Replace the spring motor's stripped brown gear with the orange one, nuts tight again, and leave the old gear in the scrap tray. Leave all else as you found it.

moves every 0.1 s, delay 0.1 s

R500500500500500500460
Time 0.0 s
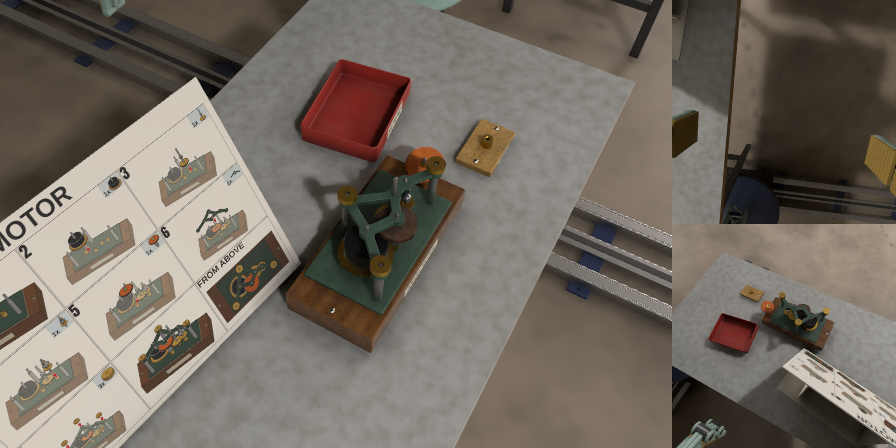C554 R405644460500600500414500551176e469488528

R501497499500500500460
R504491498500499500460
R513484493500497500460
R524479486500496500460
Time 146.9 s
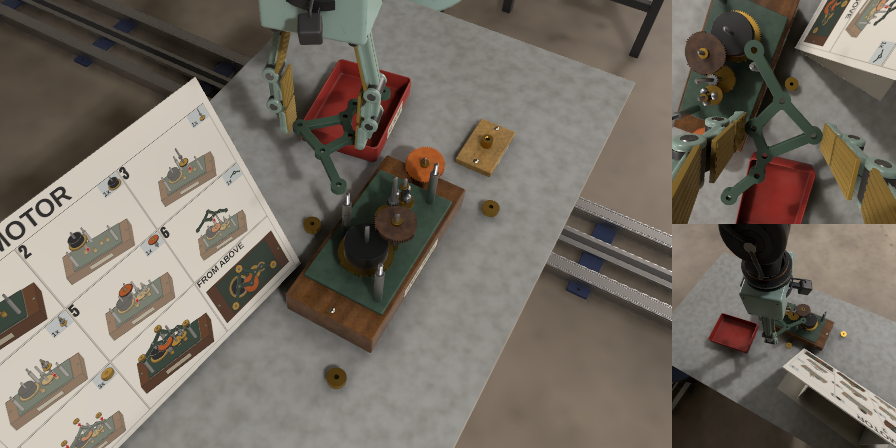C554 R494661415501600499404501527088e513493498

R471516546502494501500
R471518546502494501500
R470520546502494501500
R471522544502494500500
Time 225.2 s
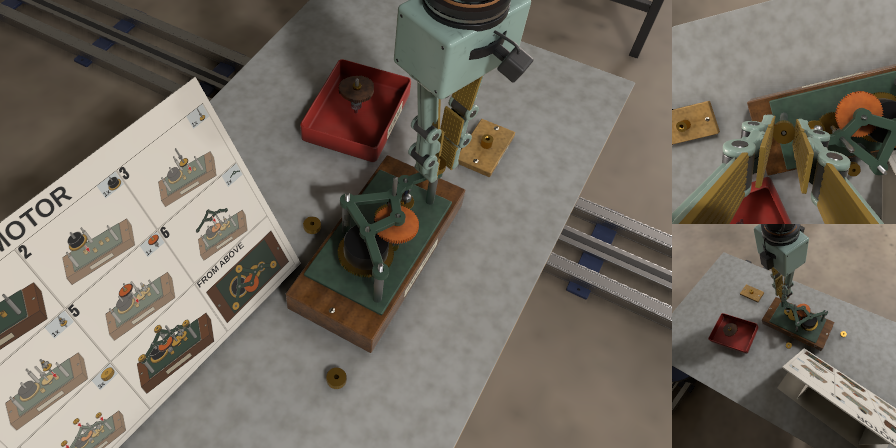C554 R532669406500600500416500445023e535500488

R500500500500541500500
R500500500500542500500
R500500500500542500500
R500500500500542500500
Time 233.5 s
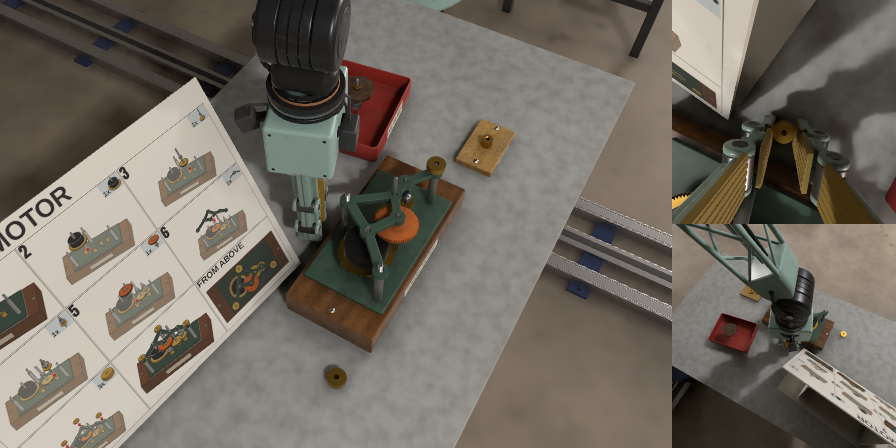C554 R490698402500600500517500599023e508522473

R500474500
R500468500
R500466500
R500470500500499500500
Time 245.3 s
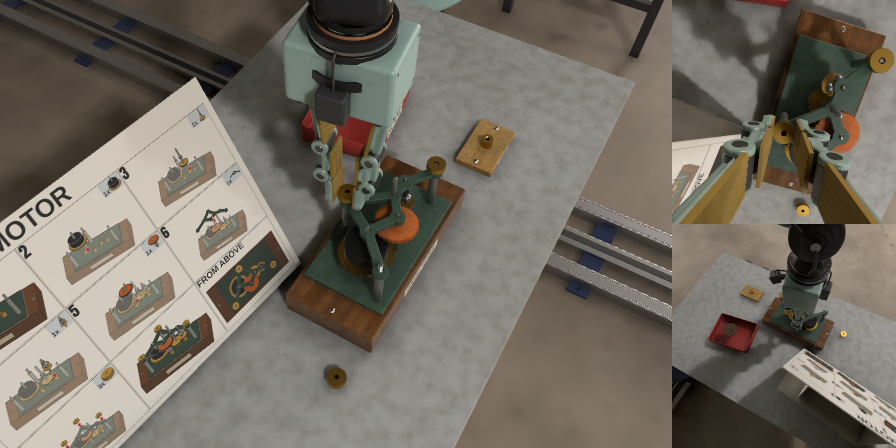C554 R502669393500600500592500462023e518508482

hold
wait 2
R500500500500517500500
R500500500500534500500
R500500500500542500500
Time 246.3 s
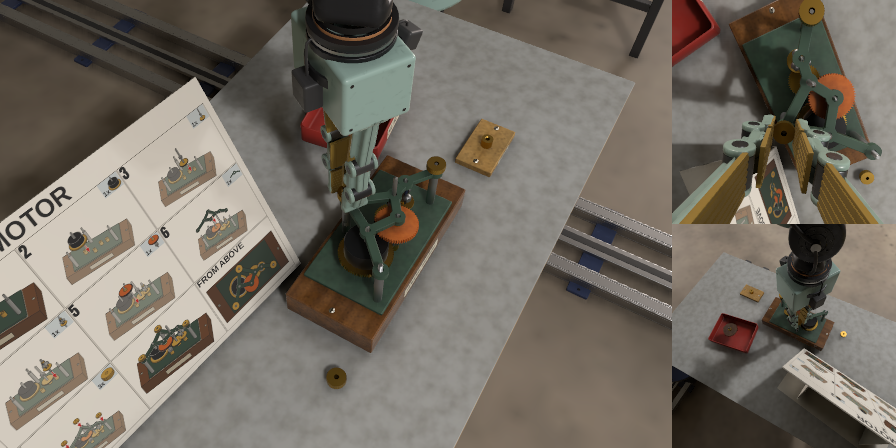C554 R502669393500600500539500408023e518508482

R500500500500542500500
R500500500500543500500
R500500500500543500500
R500500500500542500500
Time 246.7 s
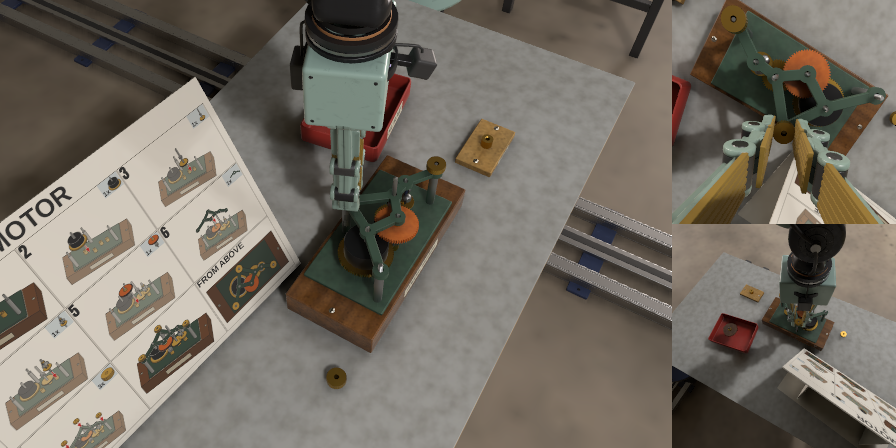C554 R502669393500600500478500402023e518508482

R500500500500542500500
R500500500500542500500
R500500500500542500500
R500500500500542500500
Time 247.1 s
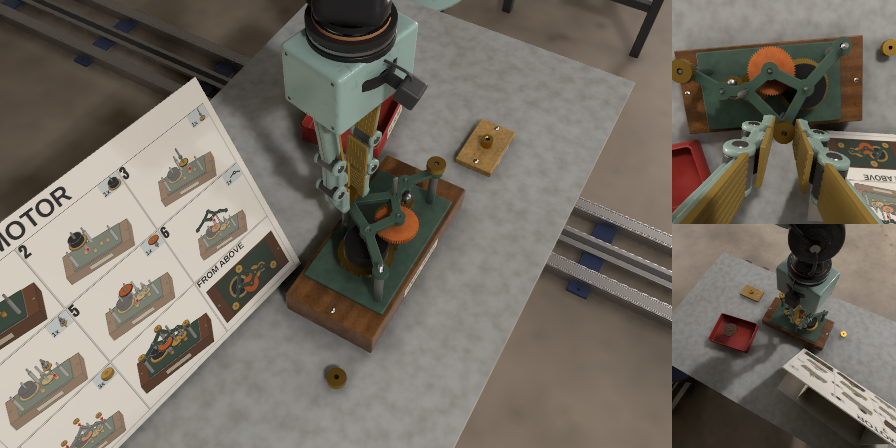C554 R502669393500600500426500433023e518508482

R500500500500542500500
R500500500500542500500
R500500500500542500500
R500500500500542500500
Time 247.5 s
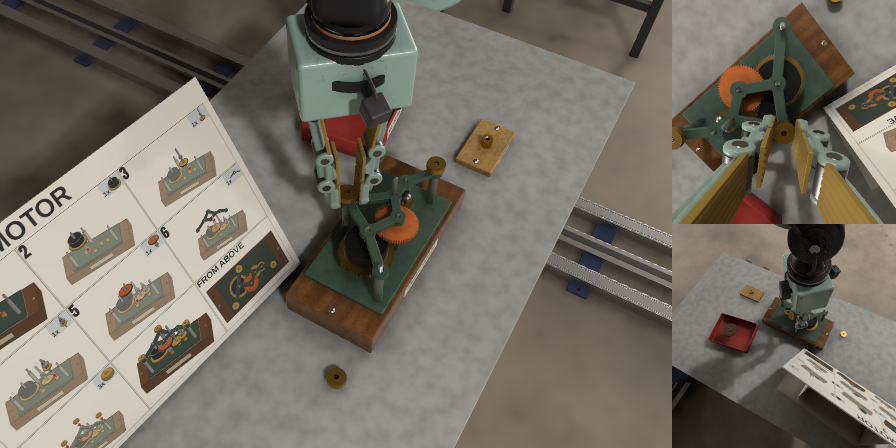C554 R502669393500600500401500488023e518508482

R500500500500543500500
R500500500500542500500
R500500500500542500500
R500500500500542500500
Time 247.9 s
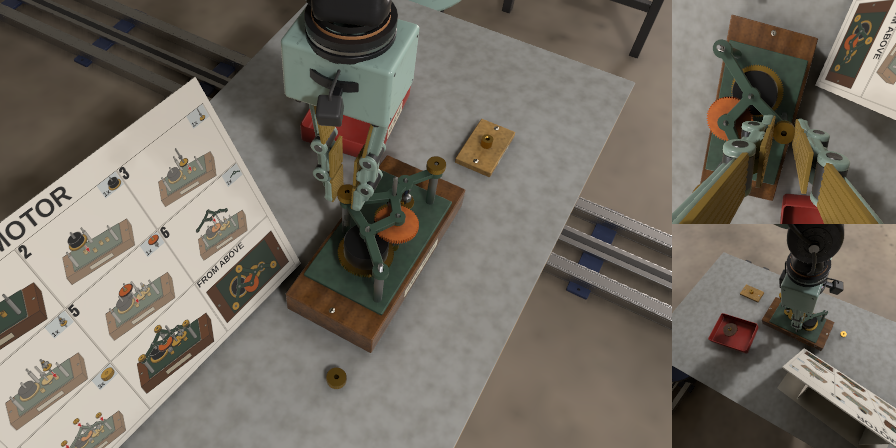C554 R502669393500600500412500548023e518508482

R500500500500542500500
R500500500500542500500
R500500500501542500500
R500500500500542500500
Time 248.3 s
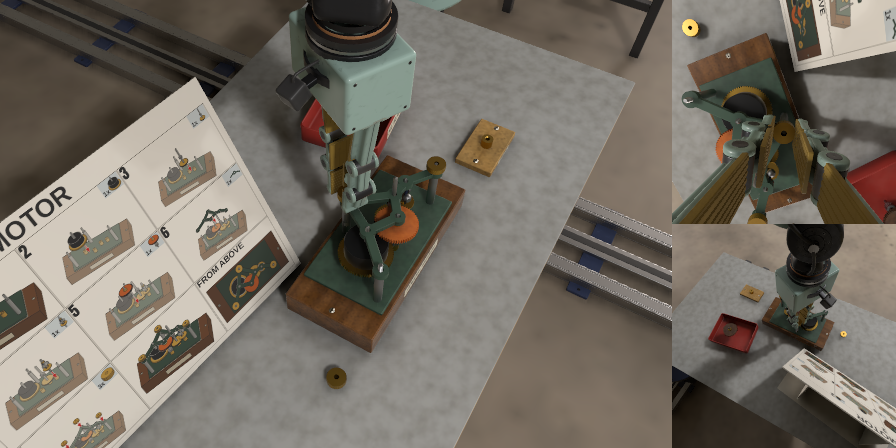C554 R502669393500600500456500590023e518508482

R500500500500542500500
R500500500500543500500
R500500500500536500510
R500500500500520500509
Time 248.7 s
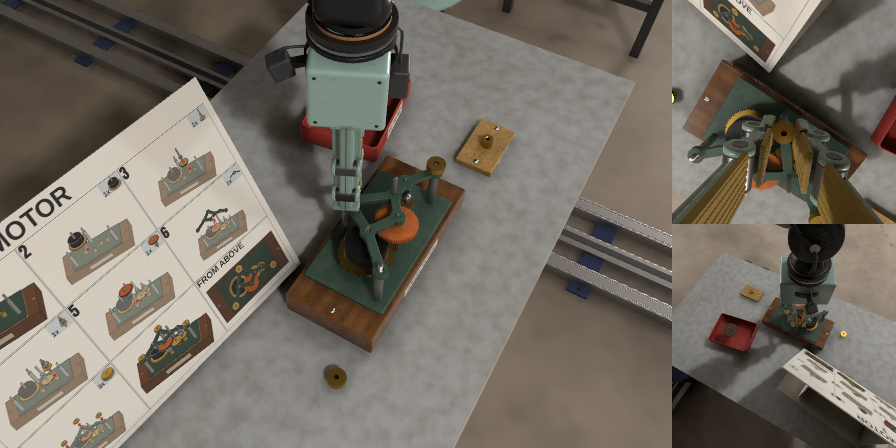C554 R502669393500600500516500599023e518508482

hold
hold
R500500500500493500500
R500500500500478500500
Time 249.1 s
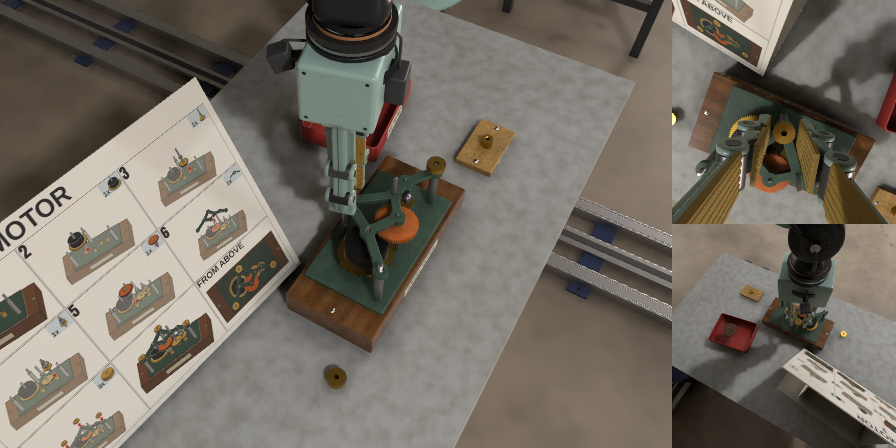C554 R502669393500600500526500597032e518508482

R500500500500464500500
R500500500500458500500
R500500500500458500500
R500500500500458500500
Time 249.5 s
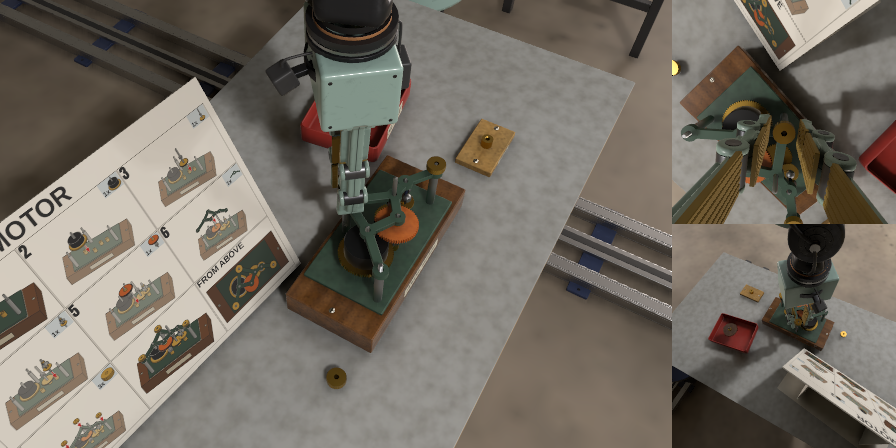C554 R502669393500600500476500597032e518508482

R500500500500458500500
R500500500500458500500
R500500500500458500500
R500500500500458500500
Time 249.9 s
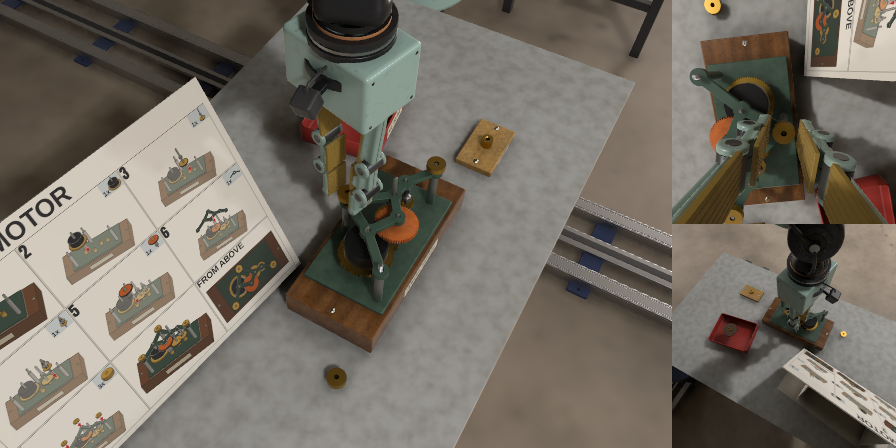C554 R502669393500600500424500565032e518508482

R500500500500458500500
R500500500500458500500
R500500500500458500500
R500500500500458500500
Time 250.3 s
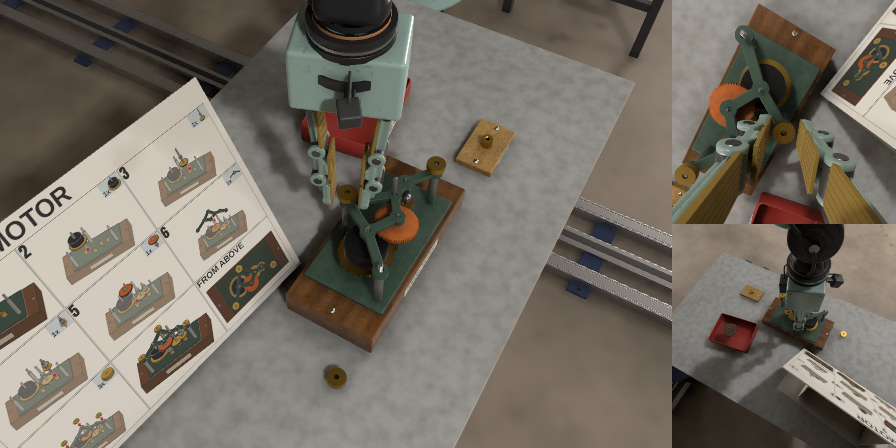C554 R502669393500600500400500509032e518508482

R500500500500458500500
R500500500500458500500
R500500500500458500500
R500500500500458500500
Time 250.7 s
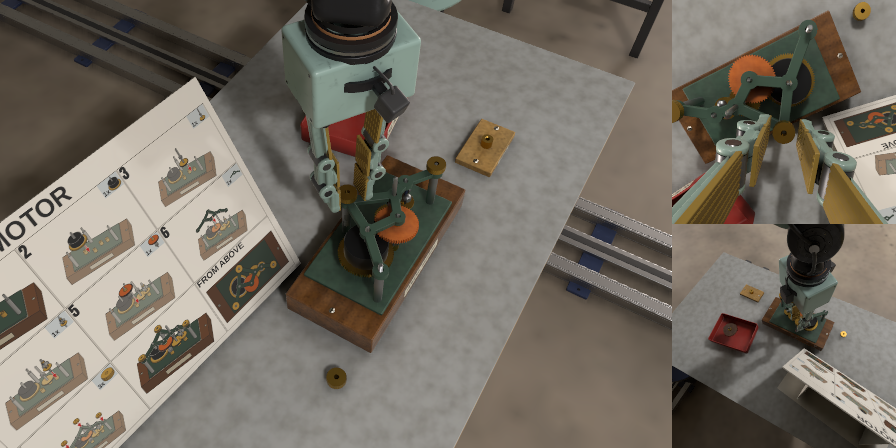C554 R502669393500600500413500450032e518508482

R500500500500459500500
R500500500500459500500
R500500500500458500500
R500500500500458500500
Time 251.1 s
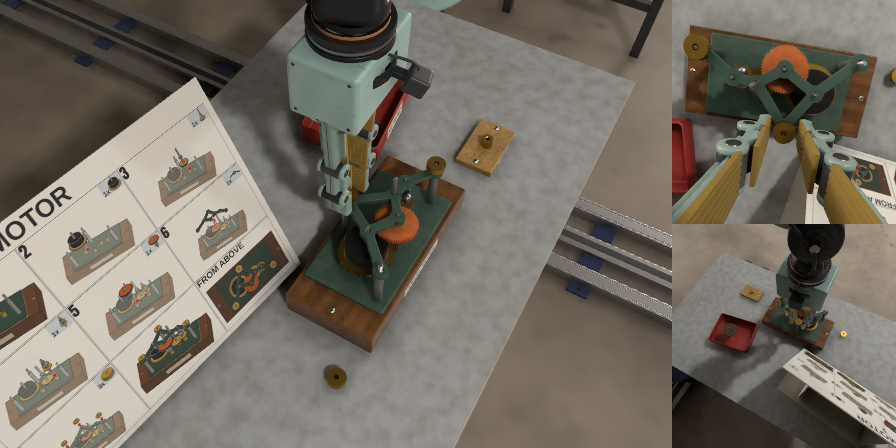C554 R502669393500600500457500410032e518508482

R500500500500458500500
R500500500500458500500
R500500500500459500500
R500500500500459500500
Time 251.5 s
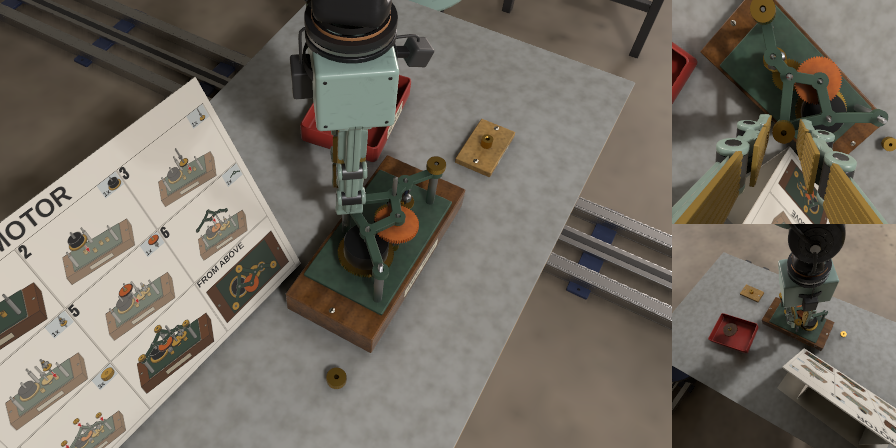C554 R502669393500600500518500402032e518508482

R500500500500458500500
R500500501500458500500
R500500501500458500500
R500500500500458500487
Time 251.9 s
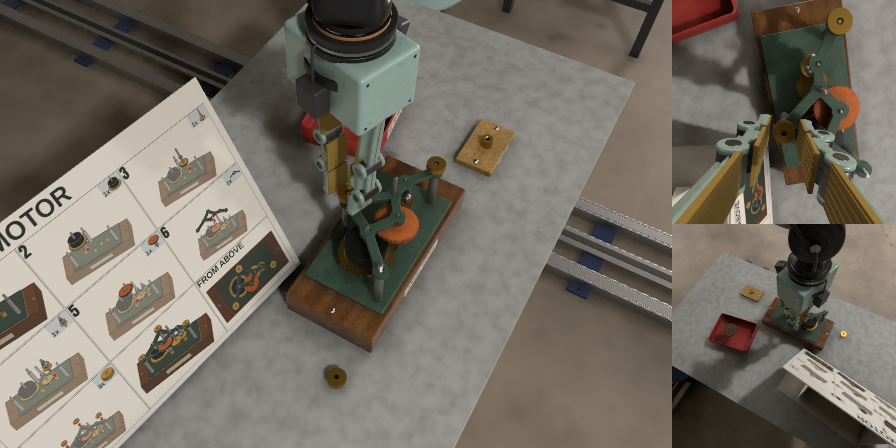C554 R502669393500600500571500429032e518508482

R500500499500468500500
R500500500500483500500
R500500500500494500500
R500500500500499500492
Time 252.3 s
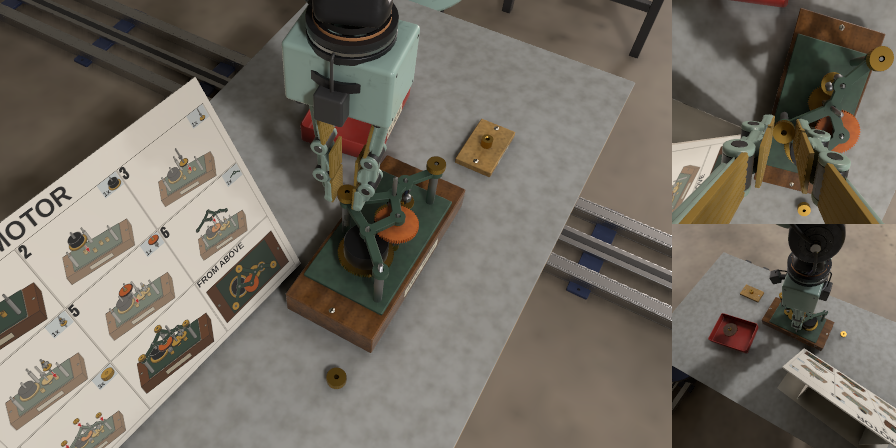C554 R502669393500600500592500461024e518508482

hold
hold
R500500500500500500504
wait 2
R500500500500517500500
R500500500500534500500
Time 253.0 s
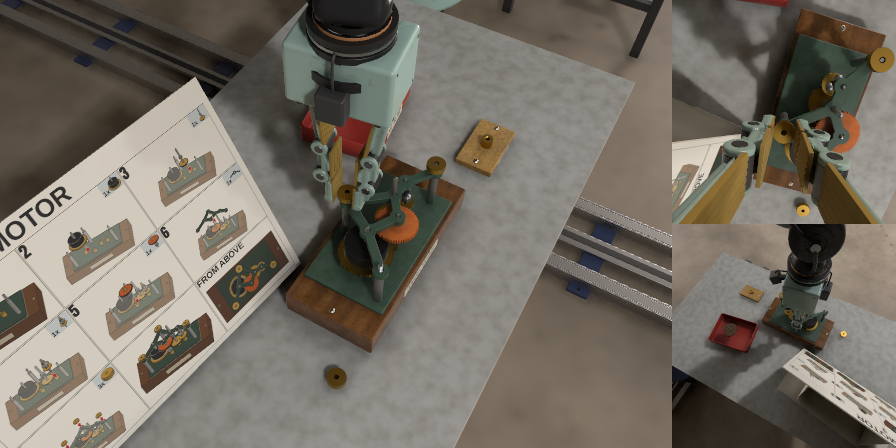C554 R502669393500600500592500462024e518508482

R500500500500542500500
R500500500500542500500
R500500500500542500500
R500500500500542500500
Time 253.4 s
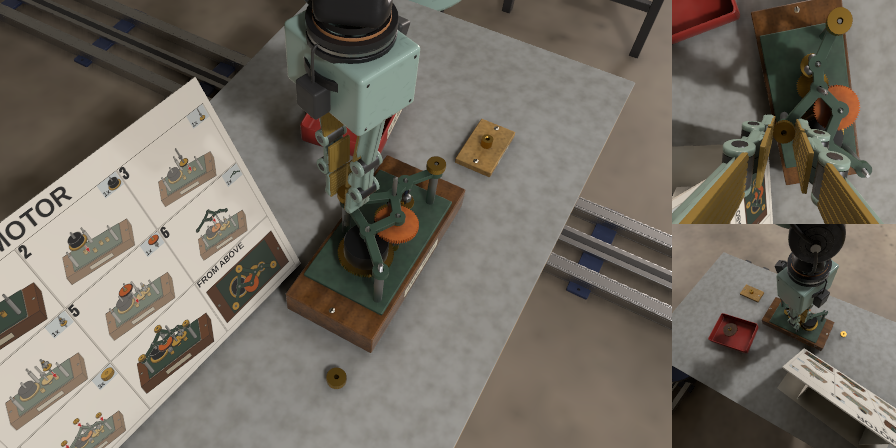C554 R502669393500600500559500419024e518508482

R500500500500543500500
R500500500500543500500
R500500500500542500500
R500500500500542500500
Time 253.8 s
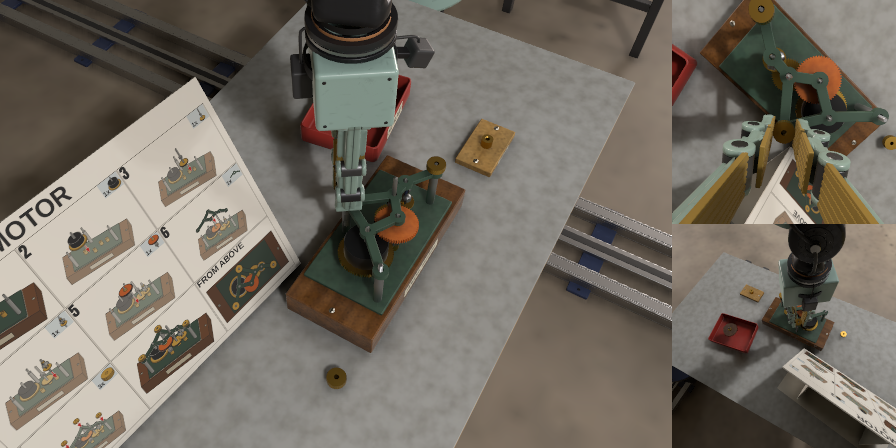C554 R502669393500600500501500400024e518508482

R500500500500542500500
R500500500500542500500
R500500500500542500500
R500500500500542500500
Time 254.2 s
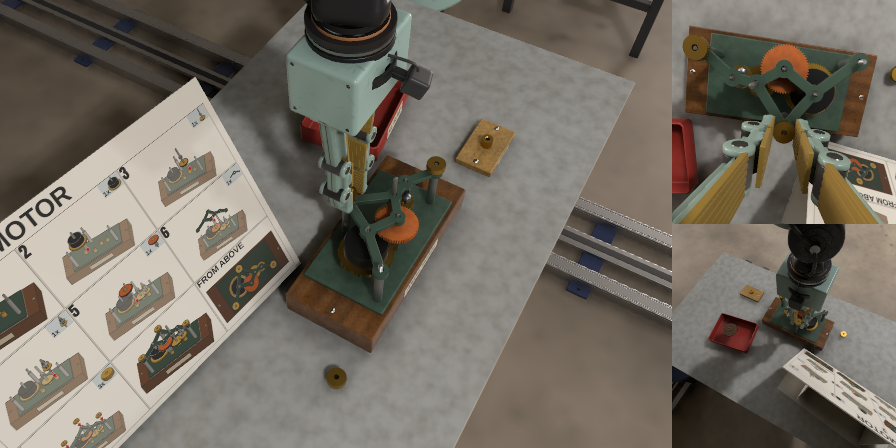C554 R502669393500600500443500418024e518508482

R500500500500542500500
R500500500500542500500
R500500500500542500500
R500500500500542500500
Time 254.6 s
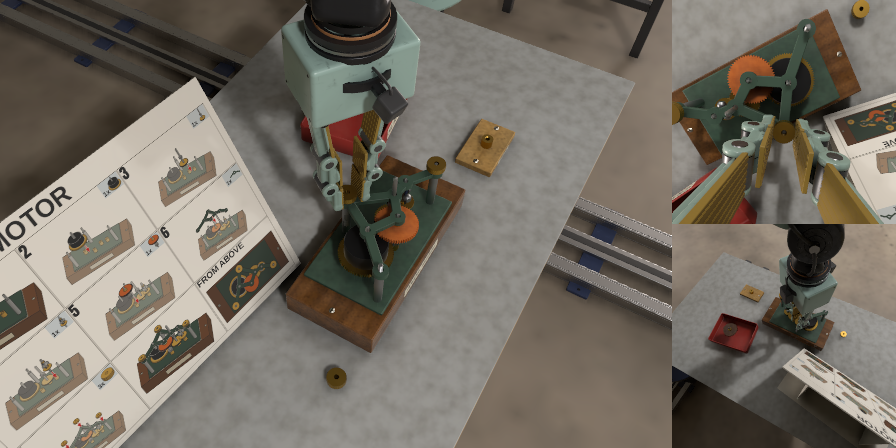C554 R502669393500600500406500466024e518508482

R500500500500542500500
R500500500500542500500
R500500500500542500500
R500500500500542500500
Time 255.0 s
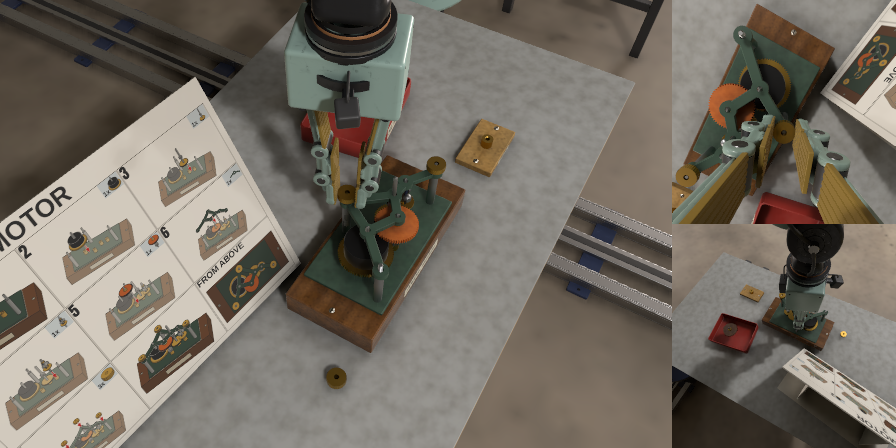C554 R502669393500600500404500526024e518508482

R500500500500542500500
R500500500500542500500
R500500500501542500500
R500500500501543500500
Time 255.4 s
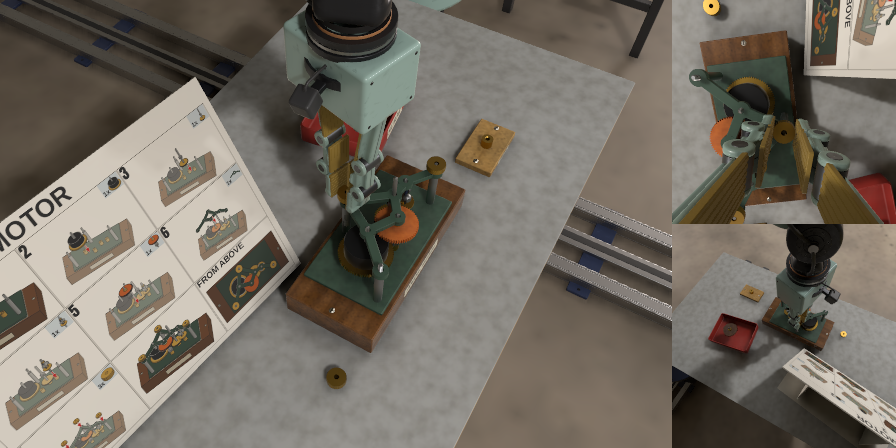C554 R502669393500600500437500577024e518508482

R500500500500543500500
R500500500500542500500
R500500500500542500500
R500500500500536500510
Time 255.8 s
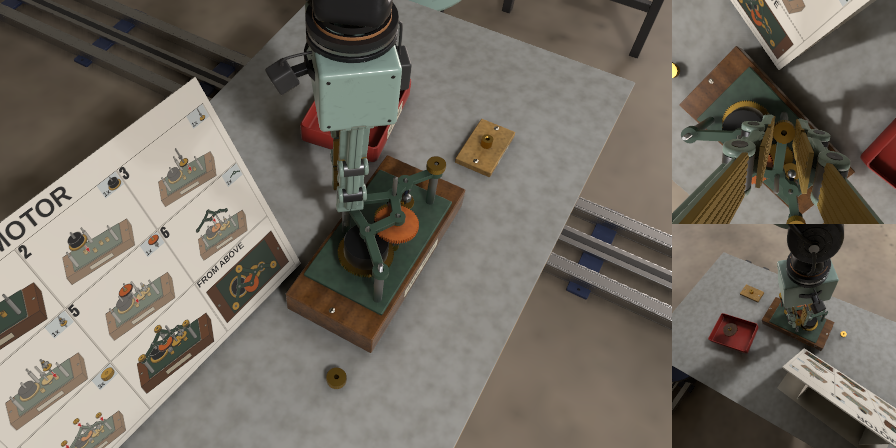C554 R502669393500600500493500600024e518508482

R500500500500520500508
R500500500500506500500
hold
R500500500500493500500
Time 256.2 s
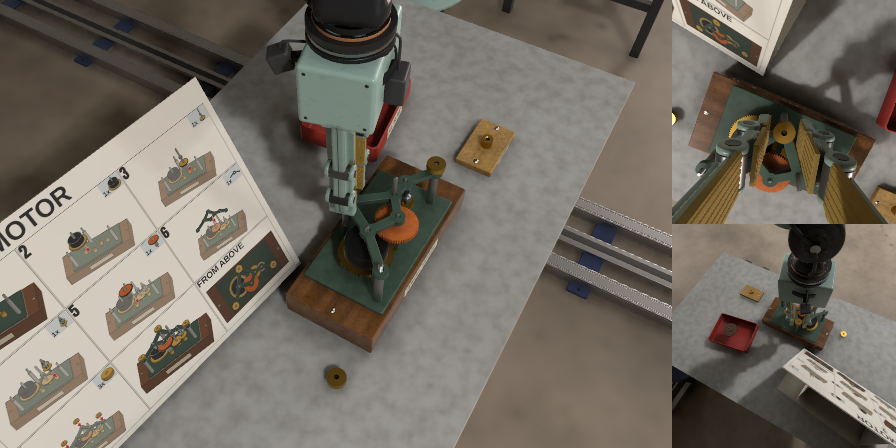C554 R502669393500600500527500596033e518508482

R500500500500477500500
R500500500500464500500
R500500500500459500500
R500500500500458500500
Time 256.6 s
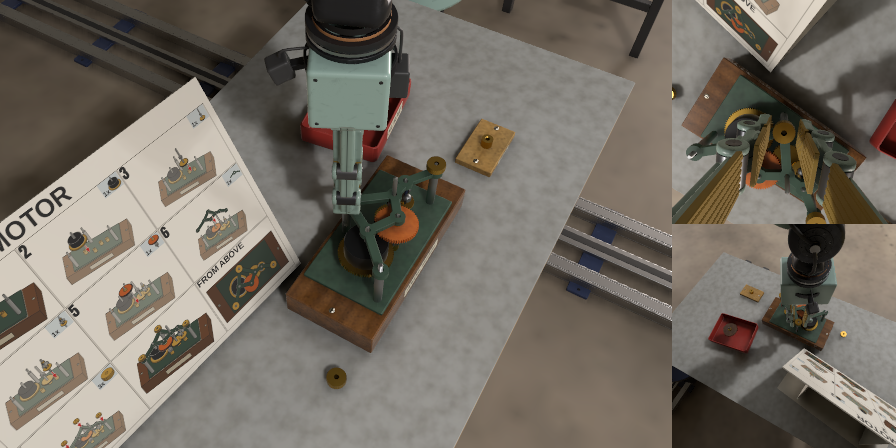C554 R502669393500600500498500600032e518508482

R500500500500458500500
R500500500500458500500
R500500500500458500500
R500500500500458500500
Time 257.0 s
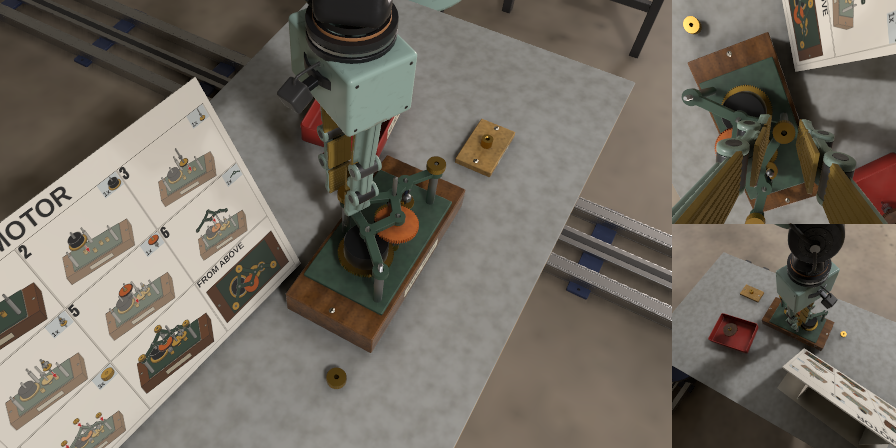C554 R502669393500600500441500581032e518508482

R500500500500458500500
R500500500500458500500
R500500500500458500500
R500500500500458500500
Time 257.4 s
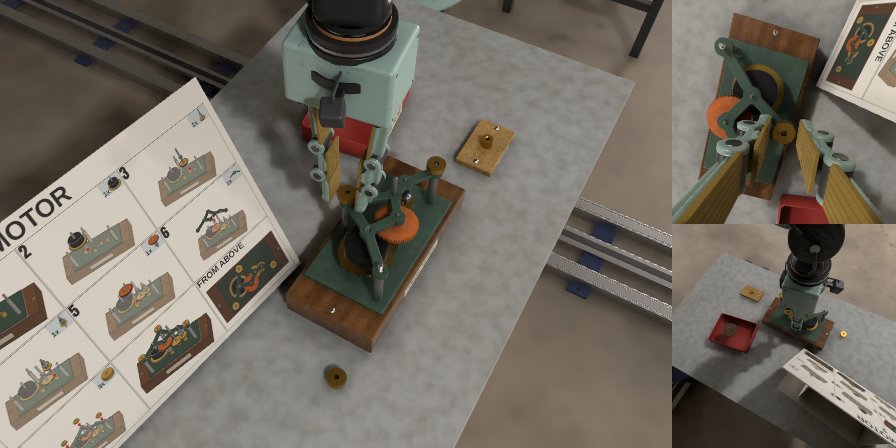C554 R502669393500600500405500532032e518508482

R500500500500458500500
R500500500500459500500
R500500500500459500500
R500500500500458500500
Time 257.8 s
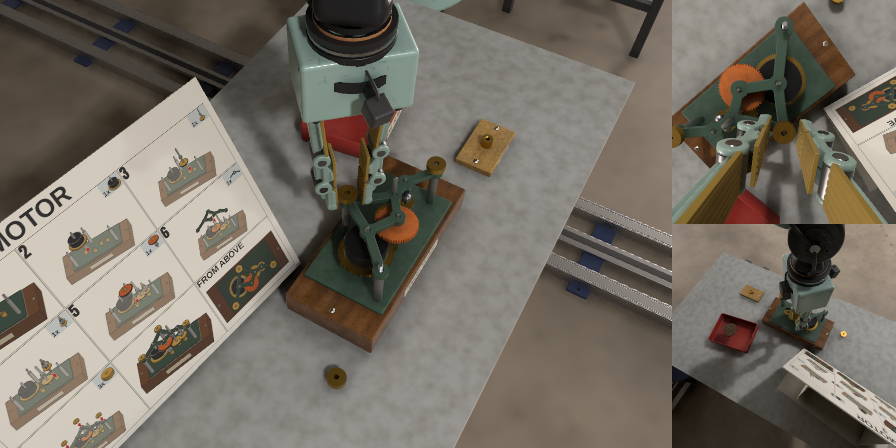C554 R502669393500600500404500471032e518508482

R500500500500458500500
R500500500500458500500
R500500500500458500500
R500500500500458500500
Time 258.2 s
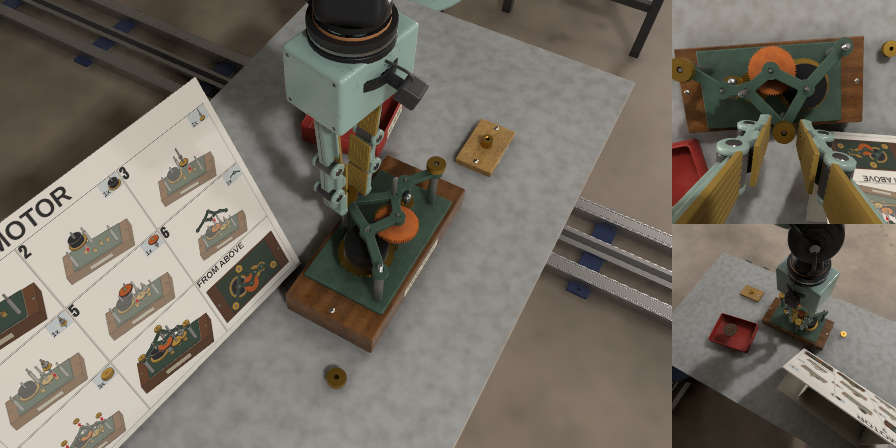C554 R502669393500600500438500422032e518508482

R500500500500459500500
R500500500500458500500
R500500500500458500500
R500500500500458500500
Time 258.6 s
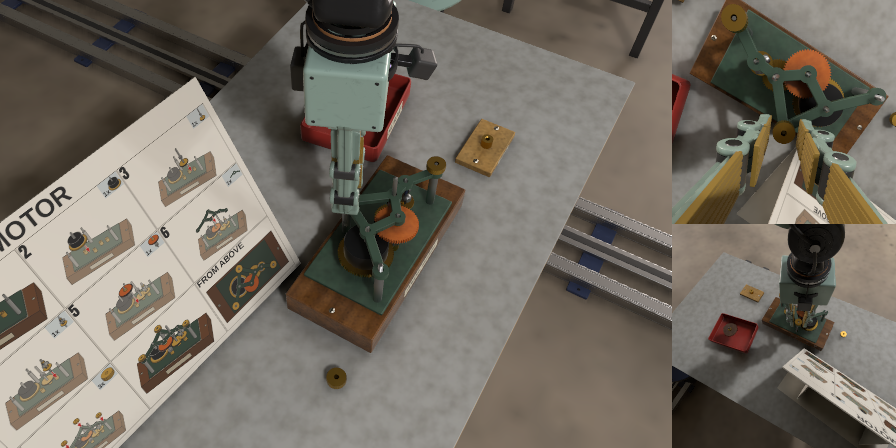C554 R502669393500600500495500400032e518508482

R500500500500459500500
R500500500500458500500
R500500500500458500500
R500500500500458500500
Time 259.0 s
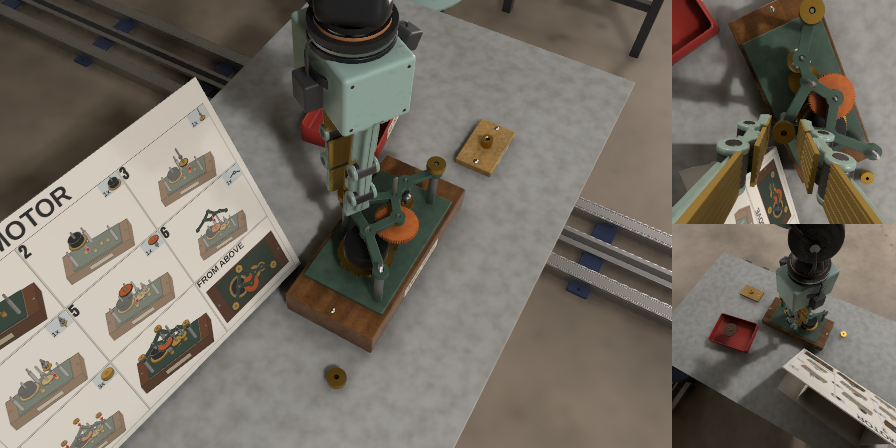C554 R502669393500600500553500415032e518508482

R500500500500458500487
R500500500500468500500
R500500500500483500500
R500500500500494500500
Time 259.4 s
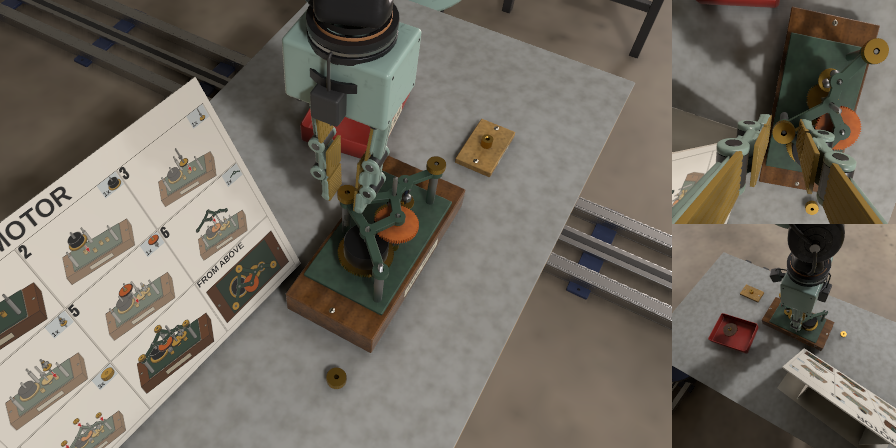C554 R502669393500600500590500457032e518508482

hold
hold
R500499500500501500493
hold
